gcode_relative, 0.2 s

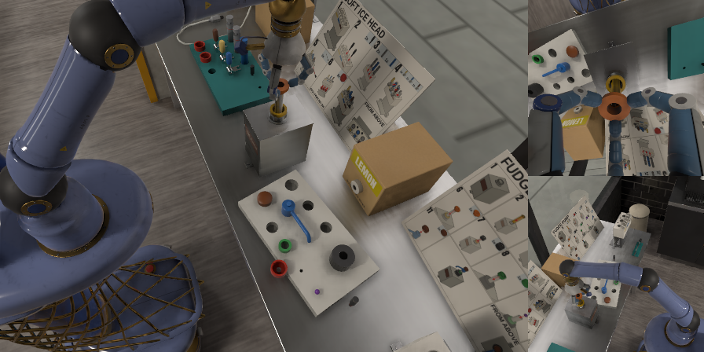R 598 99 269, -2 -2 -100, 64 76 -3, 38, tips 0 -30 132, 23 11 132, -22 11 132. Camera 343 -461 847, 19 50 -84, 94 -34 1

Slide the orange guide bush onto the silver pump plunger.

G91 G1 X-0.9 Y-0.3 Z-11.4 A0.0 B0.0 C0.0 S22.5
M100 (thumb) 0.0 1.4 -1.3
M100 (middle) -1.0 -0.7 0.1
